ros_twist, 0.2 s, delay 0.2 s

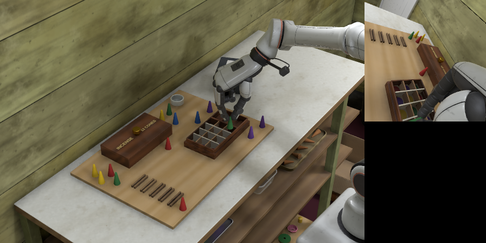R 535 42 95, 3 4 -100, 62 79 5, 0, tips 22 55 176, 24 78 178, 9 64 89, -14 60 80, -31 59 72. Camera -393 1241 1182, 55 -59 -59, -74 -68 -2

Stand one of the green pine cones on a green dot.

twist: {linear: {x: 0.004, y: -0.003, z: -0.061}, angular: {x: 0.00, y: 0.00, z: 0.00}}
gripper: {position: 0.000}
thumb: {thumb_x: 0.000, thumb_y: 0.000, thumb_z: 0.000}
index: {index_x: 0.000, index_y: 0.000, index_z: 0.000}
middle: {middle_x: 0.000, middle_y: 0.000, middle_z: 0.000}
ring: {ring_x: 0.000, ring_y: 0.000, ring_z: 0.000}
little: {little_x: 0.000, little_y: 0.000, little_z: 0.000}
